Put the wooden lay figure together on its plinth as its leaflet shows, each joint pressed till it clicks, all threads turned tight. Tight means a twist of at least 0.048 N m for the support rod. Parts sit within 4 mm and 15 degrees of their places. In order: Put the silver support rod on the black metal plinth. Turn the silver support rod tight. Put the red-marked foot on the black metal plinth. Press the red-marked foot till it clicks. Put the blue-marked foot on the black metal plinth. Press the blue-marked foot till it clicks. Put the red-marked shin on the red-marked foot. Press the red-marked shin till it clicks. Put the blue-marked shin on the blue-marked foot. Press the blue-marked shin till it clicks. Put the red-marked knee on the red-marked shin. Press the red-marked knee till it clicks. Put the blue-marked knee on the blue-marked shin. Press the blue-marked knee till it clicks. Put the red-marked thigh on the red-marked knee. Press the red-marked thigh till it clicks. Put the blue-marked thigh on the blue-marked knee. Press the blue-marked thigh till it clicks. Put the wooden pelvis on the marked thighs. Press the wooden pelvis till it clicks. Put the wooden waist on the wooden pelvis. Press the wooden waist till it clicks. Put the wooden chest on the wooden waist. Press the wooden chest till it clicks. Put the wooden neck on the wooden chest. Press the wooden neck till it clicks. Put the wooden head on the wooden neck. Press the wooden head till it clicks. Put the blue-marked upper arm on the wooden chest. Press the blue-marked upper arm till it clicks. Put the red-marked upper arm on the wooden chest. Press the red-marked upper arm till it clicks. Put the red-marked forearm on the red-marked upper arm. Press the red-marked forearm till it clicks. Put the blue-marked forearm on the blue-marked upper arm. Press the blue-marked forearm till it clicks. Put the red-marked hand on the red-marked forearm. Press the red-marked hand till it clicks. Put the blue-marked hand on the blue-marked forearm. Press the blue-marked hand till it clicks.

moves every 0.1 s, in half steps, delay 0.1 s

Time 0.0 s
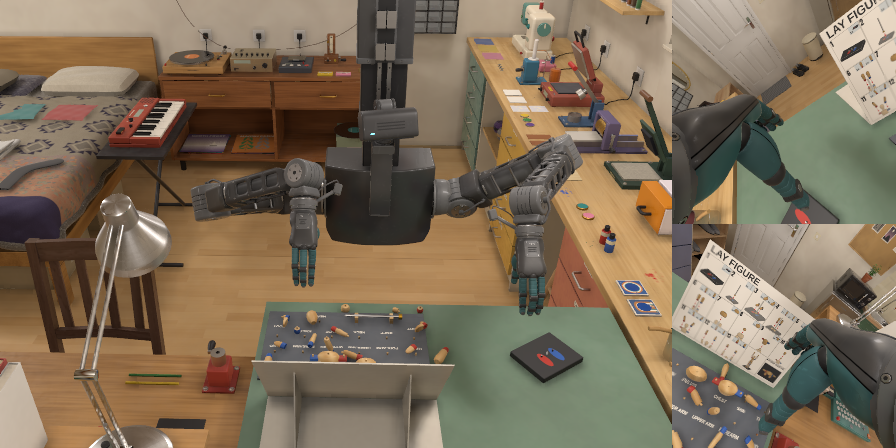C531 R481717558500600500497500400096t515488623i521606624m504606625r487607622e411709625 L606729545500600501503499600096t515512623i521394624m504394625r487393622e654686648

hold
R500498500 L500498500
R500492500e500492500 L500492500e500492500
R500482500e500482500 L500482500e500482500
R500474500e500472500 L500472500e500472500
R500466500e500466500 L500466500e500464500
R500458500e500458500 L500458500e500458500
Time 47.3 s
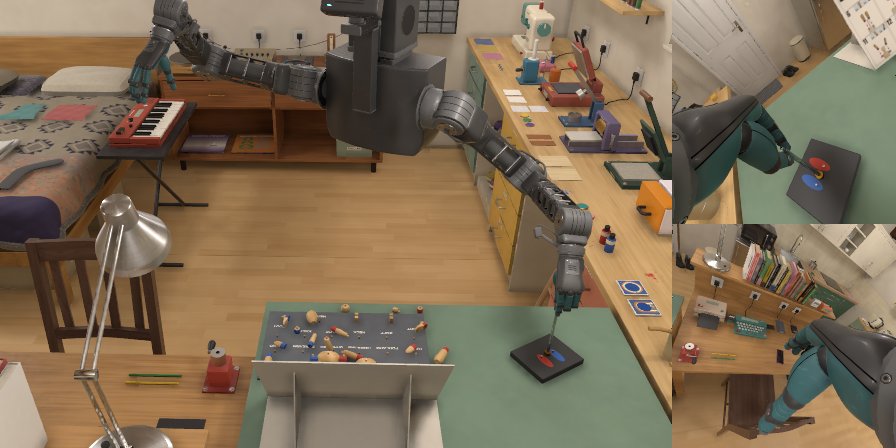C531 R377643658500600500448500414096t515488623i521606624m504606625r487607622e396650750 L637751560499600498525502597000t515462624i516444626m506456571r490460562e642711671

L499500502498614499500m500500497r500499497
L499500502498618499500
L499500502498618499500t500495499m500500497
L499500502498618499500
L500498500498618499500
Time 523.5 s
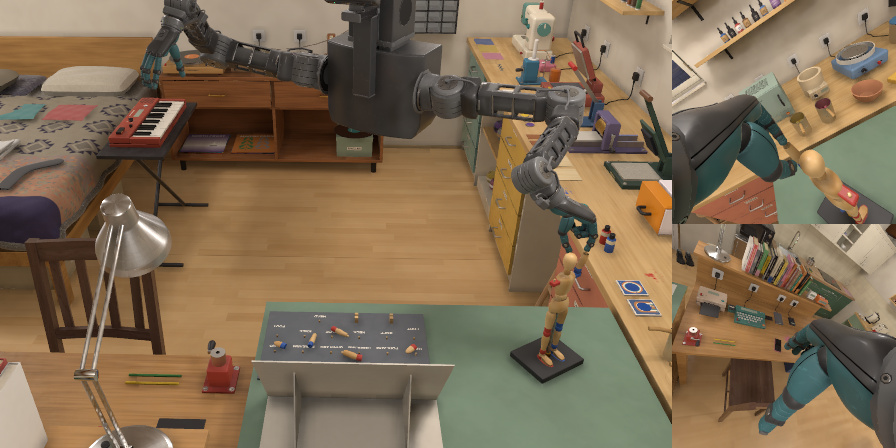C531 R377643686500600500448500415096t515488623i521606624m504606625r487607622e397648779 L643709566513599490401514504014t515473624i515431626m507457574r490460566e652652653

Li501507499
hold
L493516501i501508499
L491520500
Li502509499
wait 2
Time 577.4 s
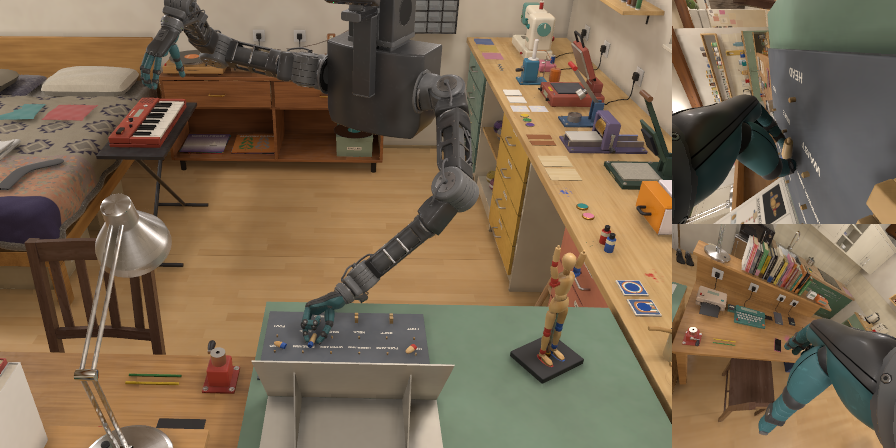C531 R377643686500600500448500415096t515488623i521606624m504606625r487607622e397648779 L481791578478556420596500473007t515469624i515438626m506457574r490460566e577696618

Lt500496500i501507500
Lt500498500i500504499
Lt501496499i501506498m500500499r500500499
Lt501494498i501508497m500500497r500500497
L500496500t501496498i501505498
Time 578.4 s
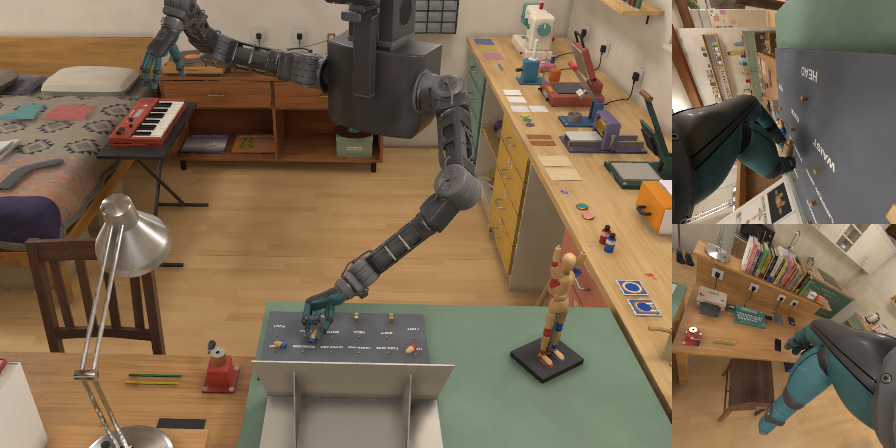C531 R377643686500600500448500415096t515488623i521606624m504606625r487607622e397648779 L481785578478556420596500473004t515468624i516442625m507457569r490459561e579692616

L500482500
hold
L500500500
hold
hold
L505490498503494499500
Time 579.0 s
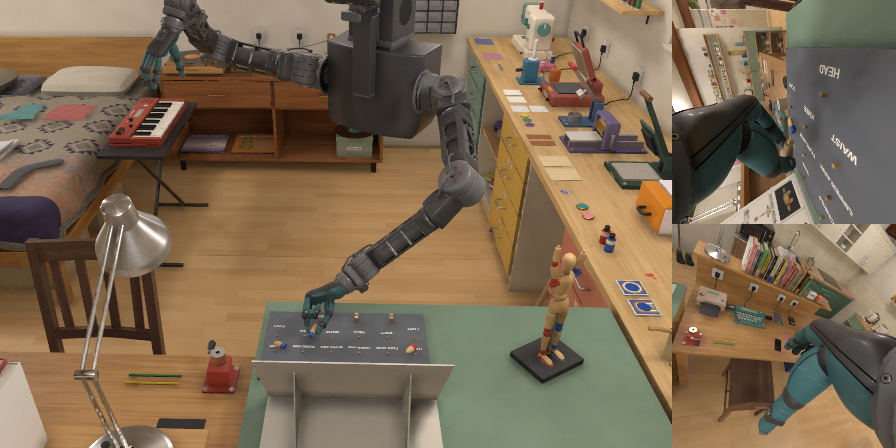C531 R377643686500600500448500415096t515488623i521606624m504606625r487607622e397648779 L481782578478556420596500473004t515468624i516442626m507457569r490459561e580690615

L514478499507486499500
L530464498513476498500e511460483
L543458500515468497500e517450482
L551452498517464498500e525448484
L555454500519462499500
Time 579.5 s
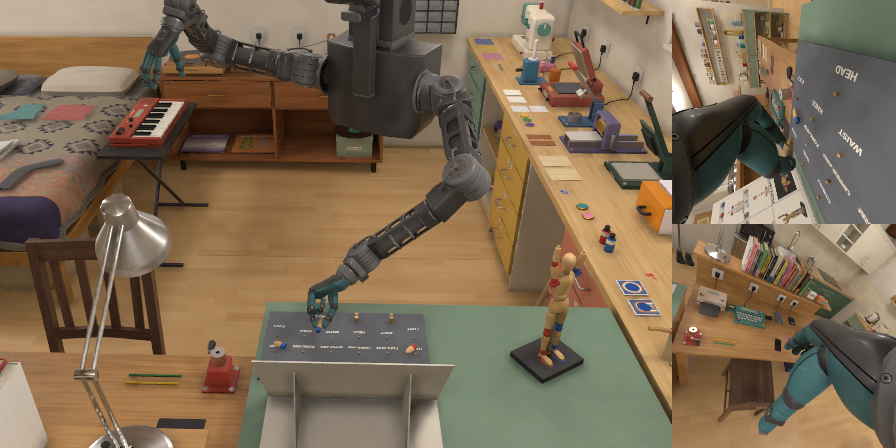C531 R377643686500600500448500415096t515488623i521606624m504606625r487607622e397648779 L489775578493563423600500491003t515468624i516442626m507457569r490459561e584681612

L558454497519462499500t501494499m500499499
L558456497518462501500i501505499m500499498r500500499
L561456497519462503500t501493498i501506498r500499498
L560458498519462503500t501492498i501508498m500500498
L561458497518462505500m500500498r500499498e544468503
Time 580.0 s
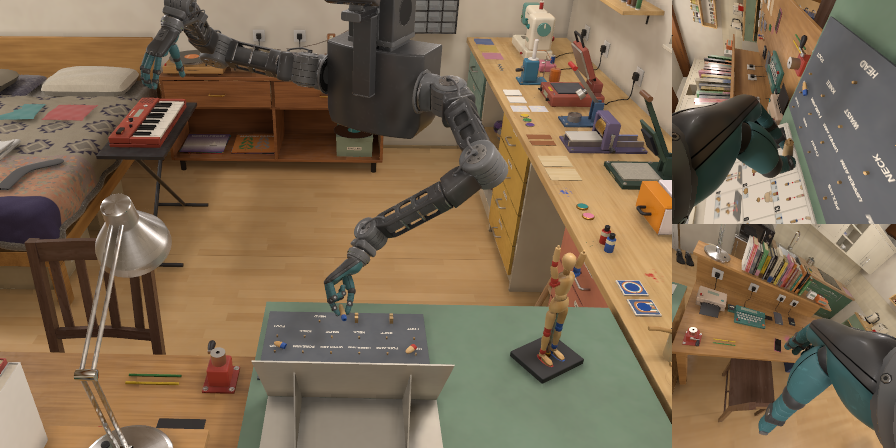C531 R377643686500600500448500415096t515488623i521606624m504606625r487607622e397648779 L504764578516575436597500524003t515467624i516442626m507456567r490458559e595672611

L561458497518462505500m500500498
L564460496517462507500t501494498i501507498
L564460496516462509500i501506498
L564460496515462510500t501495499i501505499m500500501r500501501
L565460494515462510500m500501502
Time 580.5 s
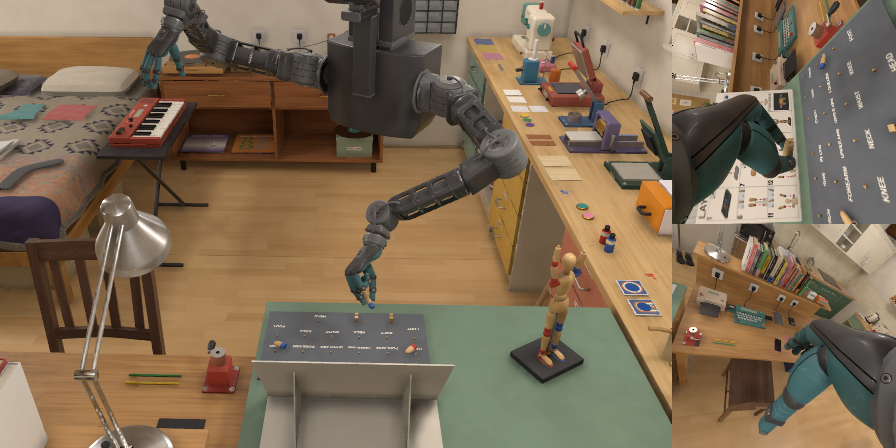C531 R377643686500600500448500415096t515488623i521606624m504606625r487607622e397648779 L521754578529585456584499554004t515467624i516442626m507456565r490458558e608666614

L565462494515462510500r500501502
L565460494514462512500t500495499i500505498e554476522
L566462495513462514500
L568462496511462513500
L568464496511462513500
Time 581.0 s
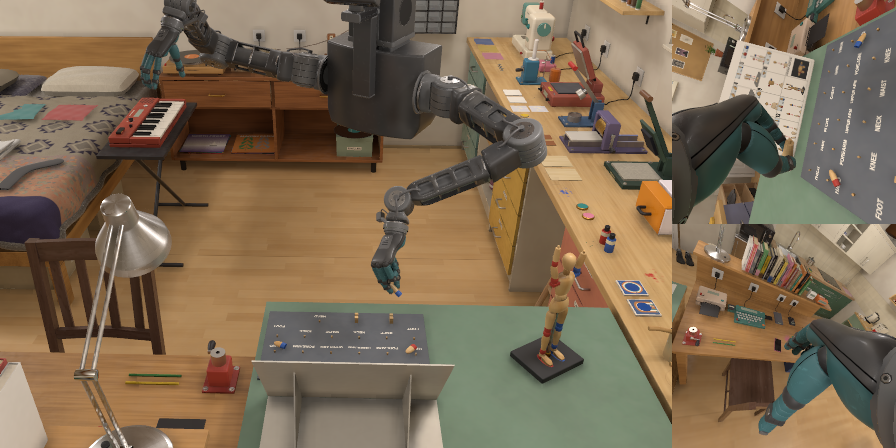C531 R377643686500600500448500415096t515488623i521606624m504606625r487607622e397649779 L537744578531592477562499579003t515468624i516442626m507456567r490459560e623662620

L566462495510462515500
L569462494508462515500
L568464496507462517500
L570466497507462517500
L570464497507462517500
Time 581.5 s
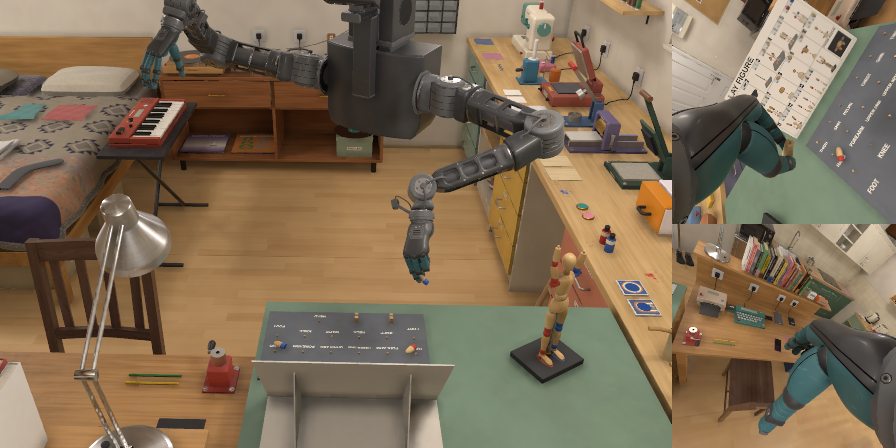C531 R377643686500600500448500415096t515488623i521606624m504606625r487607622e397649779 L554735577522597493533499595003t515468624i516442626m507456567r490459560e637660631

L571464495504462518500
L571464495502462517500
L570466497502462517500
L570466497499462518500
L572468498499462518500
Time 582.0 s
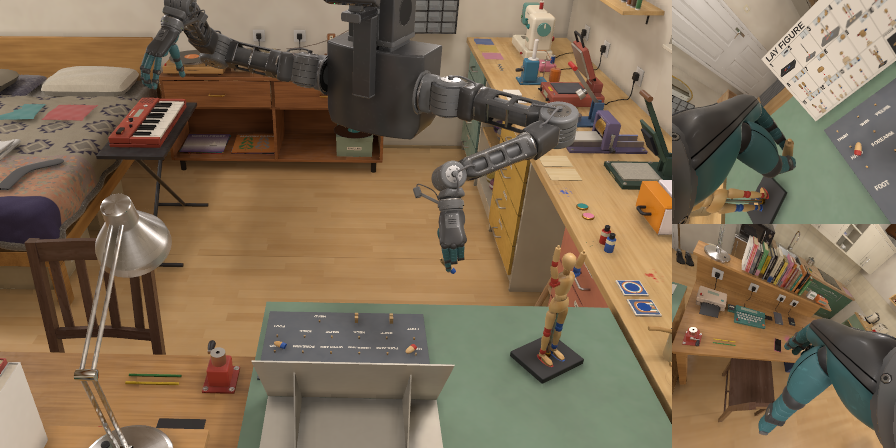C531 R377643686500600500448500415096t515488623i521606624m504606625r487607622e397649779 L571726576508600501500499600003t515468624i516442626m507456567r490459560e648660645

L572468498498462517500
L572466498497462519500
L572466498495462518500e528508561
L572468498495462518500e525514559
L570470497493464517500
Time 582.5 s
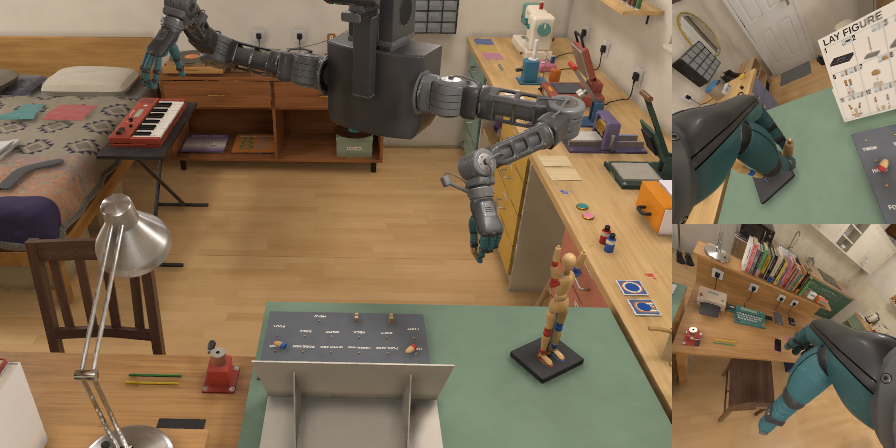C531 R377643686500600500448500415096t515488623i521606624m504606625r487607622e397648779 L589718576491600498467499594003t515468624i516442626m507456567r490459560e656662660

L572472498491462516500
L572470498490462515500
L572470498490462515500
L572472498490462515500
L572472498488462514500e507520542
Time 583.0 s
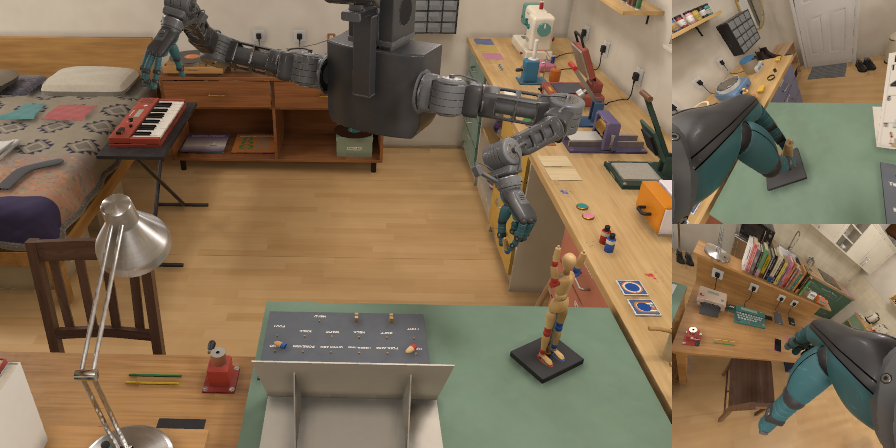C531 R377643686500600500448500415096t515488623i521606624m504606625r487607622e397648779 L606710574480597486438499579003t515468624i516442626m507456567r490459560e660664673

L570472497486462513500
L570476497485462510500
L571476495485462510500
L571478495485462510500
L572478493484462509500
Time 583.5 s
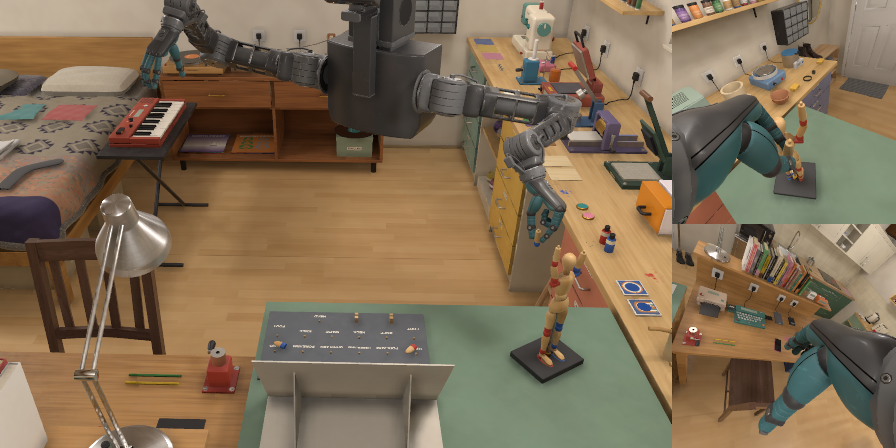C531 R377643686500600500448500415096t515488623i521606624m504606625r487607622e397648779 L624703572477592467416499554003t515468624i516442626m507456567r490459560e661668681

L571482491483462507500
L569484490483464507500e499514511
L567490486483464507500e498514504
L562496486484466505500e497512496
L547500485486472501500
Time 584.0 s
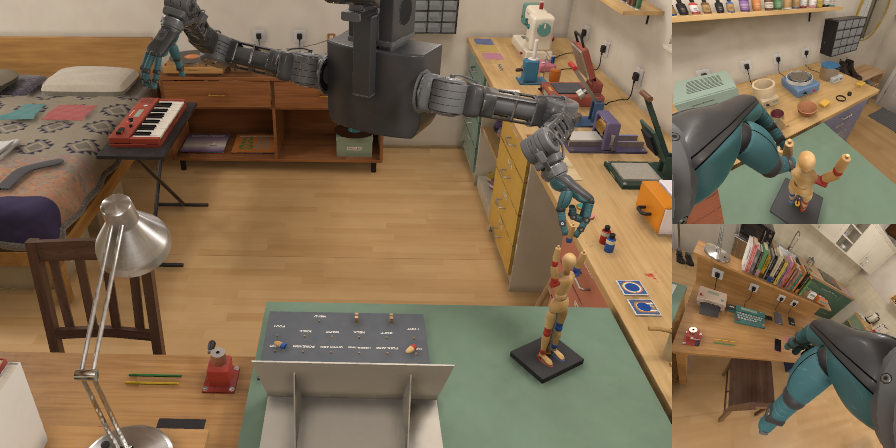C531 R377643686500600500448500415096t515488623i521606624m504606625r487607622e397648779 L642699569485584448403498525003t515468624i516442626m507456567r490459560e660670684

L531504489491482500500
L515502494496490500500
hold
L501500498
hold
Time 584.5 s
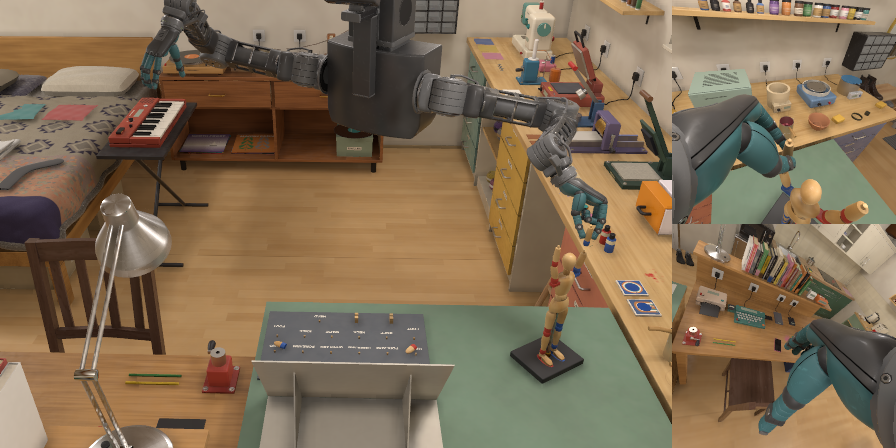C531 R377643686500600500448500415096t515488623i521606624m504606625r487607622e397648779 L648699567491581442401499513003t515468624i516442626m507456567r490459560e660670683

hold
L499502502
L499506502498500499500
L501512503
L501514503496500498500
L501512503
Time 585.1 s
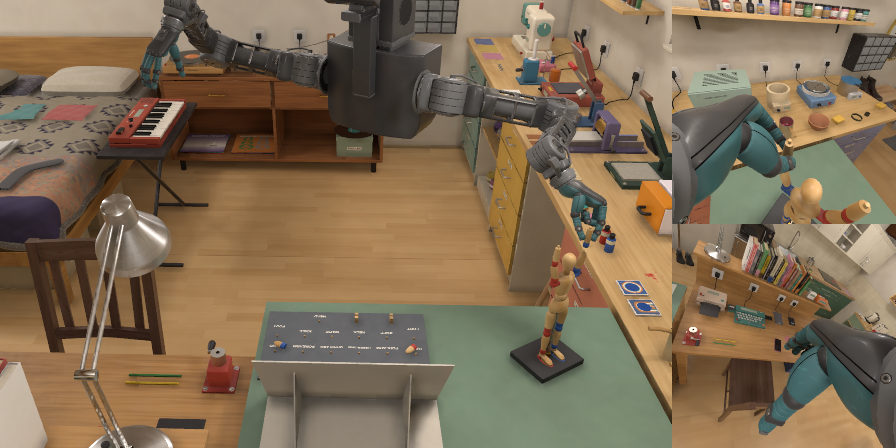C531 R377643686500600500448500415096t515488623i521606624m504606625r487607622e397648779 L648701567492580441401500513003t515468624i516442626m507456567r490459560e660671683

L499510502
L500508500499500497500
L500510500
L500512500
L500512500
